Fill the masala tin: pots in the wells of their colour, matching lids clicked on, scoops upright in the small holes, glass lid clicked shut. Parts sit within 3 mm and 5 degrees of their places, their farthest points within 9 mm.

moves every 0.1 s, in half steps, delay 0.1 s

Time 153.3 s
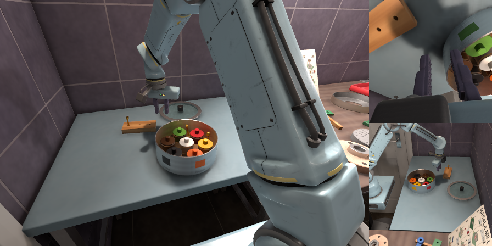C533 R474573390500600501599500485025e510483326

R391500527500504500500
R396502525
R405510523
R418518519501502503500
R449524513501504503500
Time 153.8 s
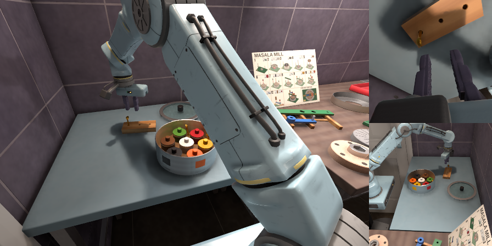C533 R445574397500600501598500482025e493498334

R477526508
R492518503500502500500
hold
hold
hold
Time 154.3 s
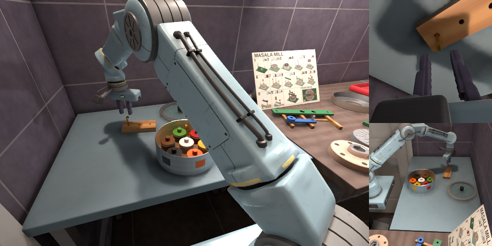C533 R440579398500600501598500480025e488504336

R499504502500502500500
R498510504500504500500
R498518504500506500500
R501524503500508500500
R504524500
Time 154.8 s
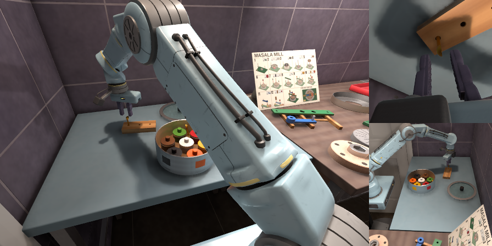C533 R440581399500600501597500477025e487505337

R507518499
R510510498
R510504498
R505500498
hold
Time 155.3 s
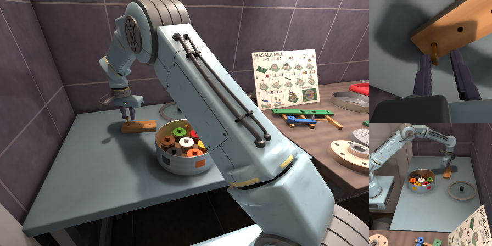C533 R442585398500600501597500475025e488505337

R500500500500500500490
hold
hold
hold
R500498500500500500485
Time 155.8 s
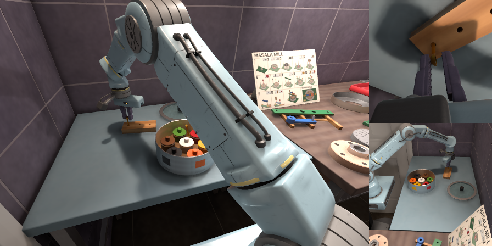C533 R442585398500600501597500475015e488505337

hold
hold
hold
hold
hold
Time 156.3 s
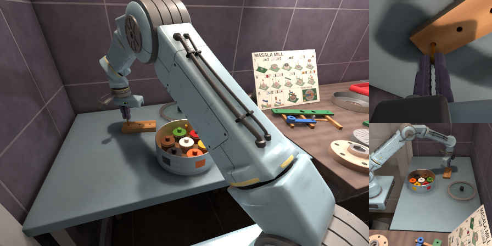C533 R442585398500600501597500475006e488505337

R500498500
R500486500
R503470499500498500500
R506454496500486500500
R514442493500474500500
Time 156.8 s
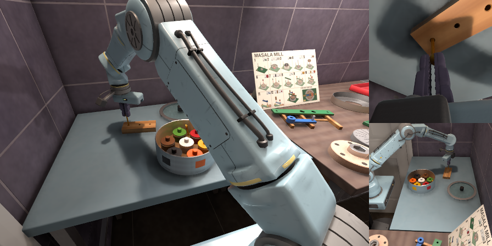C533 R443580398500600501597500477005e489504336

R526446485500468500500
R540452478500464500500
R549460473500464500500
R552466470500462500500
R552472470500462500500
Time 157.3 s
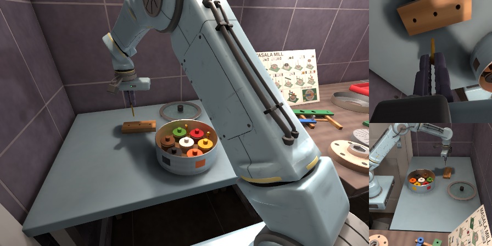C533 R451568393500600501600500506005e498492331

R555474469500462500500
R557476468500464500500
R559480469498464499500
R559484469498462499500
R560488467500464500500
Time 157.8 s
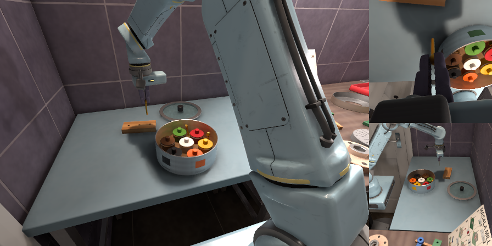C533 R468561384499600501590500544005e511481323

R560498467500464500500
R557510468500464500500
R548528475499464502500
R537542479500464500500
R523556488500472500500
